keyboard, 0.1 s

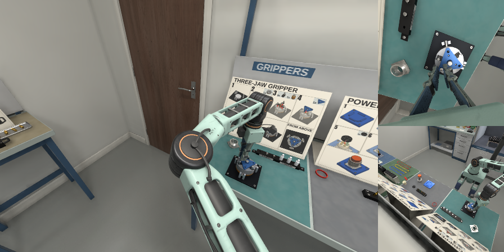R 258 521 477, 1 100 1, 6 1 -100, 14. Base. Camera 606, 0 59 81, 100 0 0

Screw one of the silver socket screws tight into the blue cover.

> q12
